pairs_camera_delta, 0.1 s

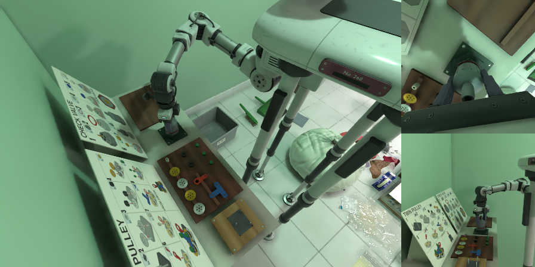R -126 -40 877, 2 59 81, 13 -80 59, 55. Base. Camera 744, -1 -60 -80

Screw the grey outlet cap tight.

position x=-1 y=+0 z=+0 rotation rx=-0.3 ry=+15.7 rz=+21.4 grip=-10 | base forward=+0 left=+0 turn_left=+0.0
